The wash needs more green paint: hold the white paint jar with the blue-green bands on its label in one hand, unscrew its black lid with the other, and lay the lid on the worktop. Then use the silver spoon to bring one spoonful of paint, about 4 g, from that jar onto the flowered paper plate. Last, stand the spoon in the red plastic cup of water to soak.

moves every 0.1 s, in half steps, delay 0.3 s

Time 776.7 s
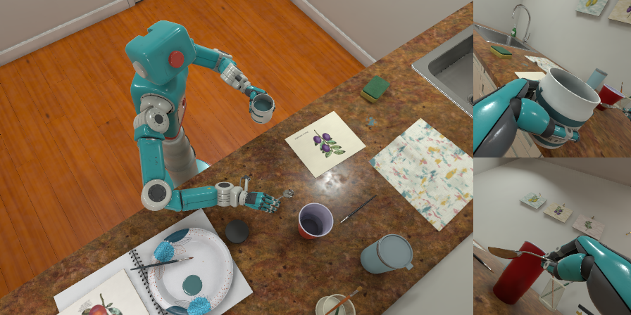C564 R527734329591534479530407480000t509529582i514533583m503533583r492529580l483531572e439726332 L518728407517519403401500483063t509508581i513431582m502433584r492432581l481431567e479752479

hold
R498490504 L500496500502502499500
R498480507 L503494497504504499500
R495464510 L506490495509510498500
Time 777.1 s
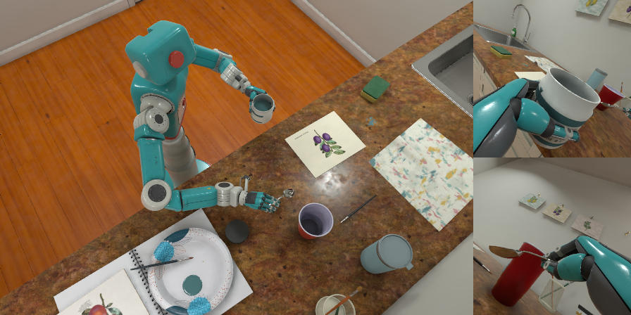C564 R527734329592534479530407480000t509529582i514533583m503533583r492529580l483531572e439726332 L518728407517519403401500483063t509508581i513431582m502433584r492432581l481431567e479752479

R493450514 L511486491511514498500
R493436517 L514482485517516498500
R492428518 L517480483519518497500t502454496r500512501
R490426519502496499500 L517480483519522497500
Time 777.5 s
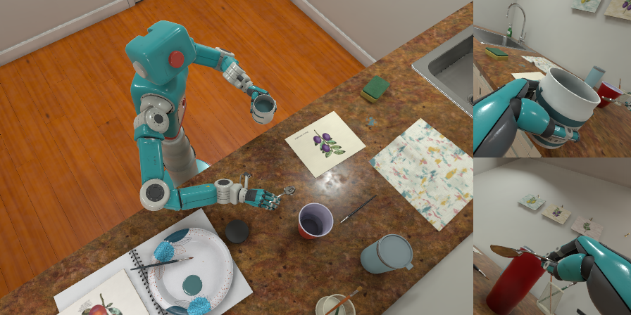C564 R527729330592534479530407480000t510529581i514533583m503533583r492529580l483531572e438725332 L519727406512524404401501488063t509508581i513431582m502433584r492432581l481431567e481750479

R488432523503494497500 L517480483520522496500
R486444533506488495500 L517478483521520497500
R483456539509482492500 L518478481521520497500
R481468543512476490500 L518478481520522496500t504447492i500528502m500515498r501505501
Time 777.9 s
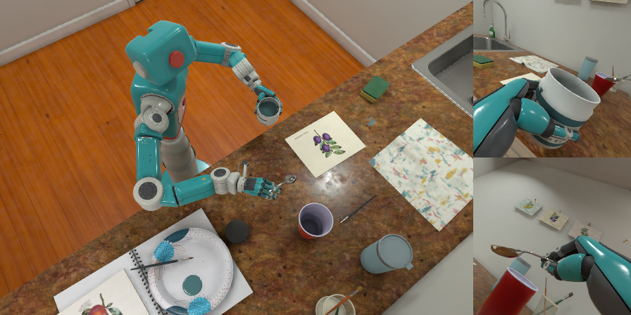C564 R526715333592534480530407479000t510529581i514533583m503533583r492529580l483531572e436720331 L523724402499536407400504503063t509507581i513431582m502433584r491432581l481431567e488742478

R480474547514470488500 L518478481520522496500
R480480550514468488500 L517478483519520497500
R480482550514470488500 L515478481519520497500t504447491i500529502m501516499
R481482545514472488500 L517478480521520497500
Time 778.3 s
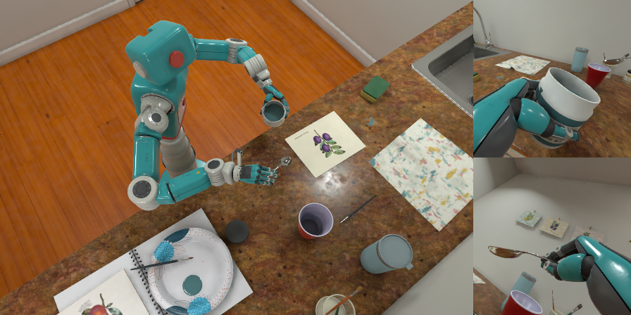C564 R523706342596529496527407476000t509529581i514533583m503533583r492529580l483531572e434718330 L527720397486551415402505519063t509507581i513431582m502433584r491431581l481431567e494732474

R484484540513476491500 L515480481520520496500
R488488529509484495500 L512482484516518497500
R490492519505490496500 L511484488514516498500
R494496511 L506488492511512498500
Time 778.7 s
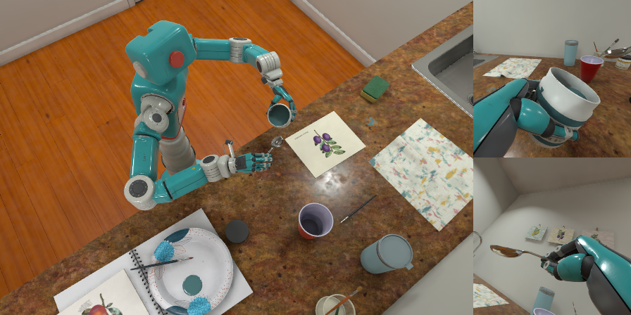C564 R519702352596520519525407473000t509529581i514533583m503533583r492529580l483531572e432716330 L531716393475563427406502534063t509507581i514431582m502432583r492431581l481431567e498723466

L502492496506506498500
L500496500502502499500
hold
hold
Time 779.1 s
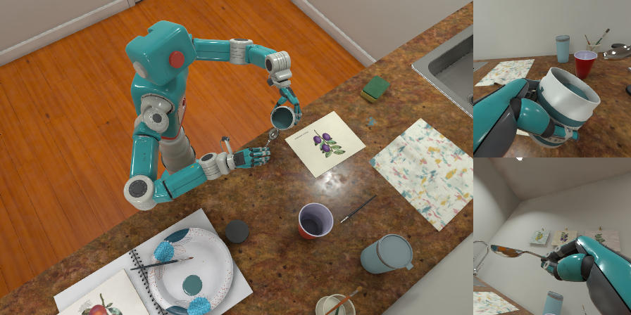C564 R518701355595517526525408471000t509529581i514533583m503533583r492529580l483531572e432716330 L533714390469570436410500544063t509507581i514430582m502432583r492431581l481431567e499716459

hold
hold
hold
hold
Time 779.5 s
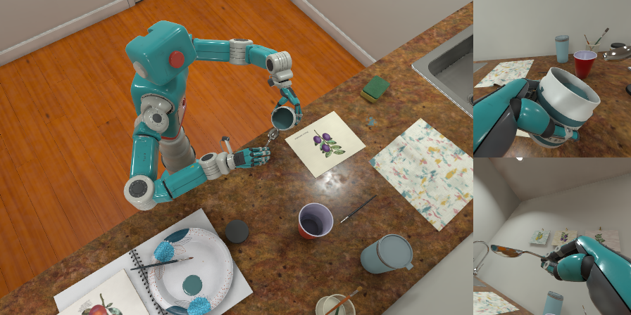C564 R518701355595517526525408471000t509529581i514533583m503533583r492529580l483531572e432716330 L533714390468570437411500545063t509507581i514430582m502432583r492431581l481431567e499716458

hold
hold
hold
hold
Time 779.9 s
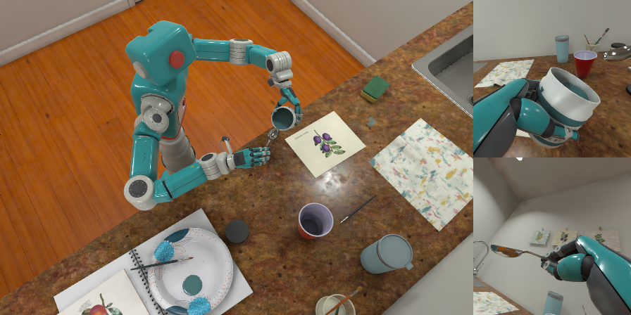C564 R518701355595517526525408471000t509529581i514533583m503533583r492529580l483531572e432716330 L533714390468570436411500545063t509507581i514430582m502432583r492431581l481431567e499716458

hold
hold
hold
hold
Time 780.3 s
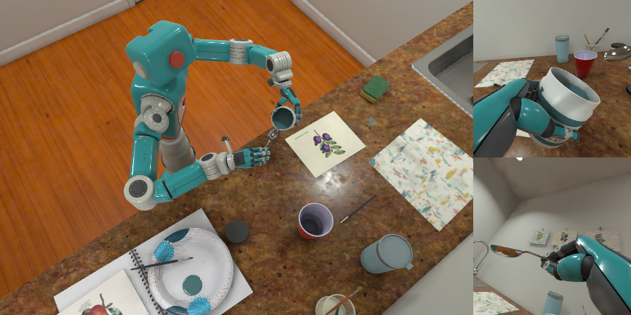C564 R518701355595517526525408471000t509529581i514533583m503533583r492529580l483531572e432716330 L534714390468570436411500545063t509507581i514430582m502432583r492431581l481431567e499716458

hold
hold
hold
hold
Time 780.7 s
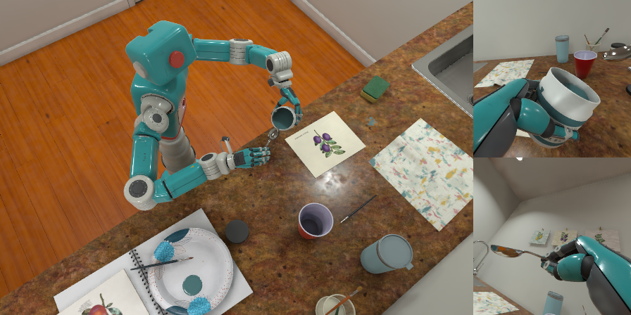C564 R518701355595517526525408471000t509529581i514533583m503533583r492529580l483531572e432716330 L534714390468570436411500545063t509507581i514430582m502432583r492431581l481431567e499716458

hold
hold
hold
hold
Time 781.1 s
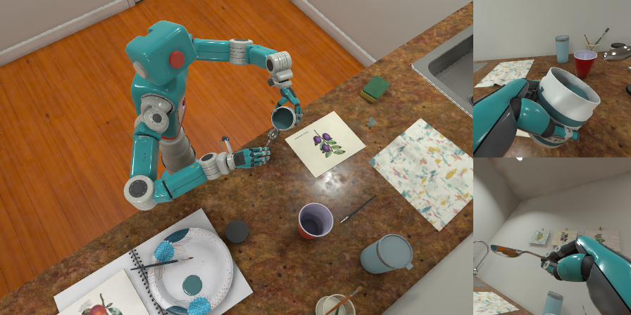C564 R518701355595517526525408471000t509529581i514533583m503533583r492529580l483531572e432716330 L534714390468570436411500545063t509507581i514430582m502432583r492431581l481431567e499716458

hold
hold
hold
R502498511497500500500 L497492505503500500500
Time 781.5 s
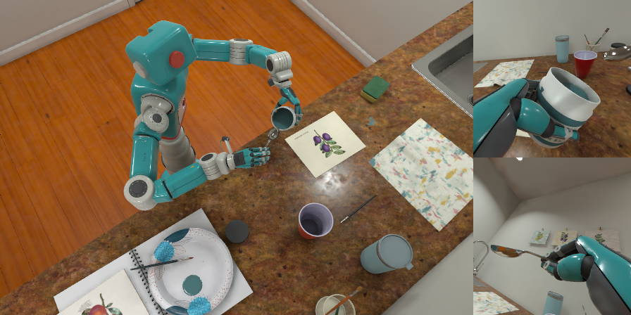C564 R518701355595517526525408471000t509529581i514533583m503533583r492529580l483531572e432716330 L534714390468570436411500545063t509507581i514430582m502432583r492431581l481431567e499716458

R508496522494500502500 L497488505504500499500
R516496537490500506500 L498488504506500498500
R518498548485500507500 L498488504
R521502551485498507500 L497492503503500497500
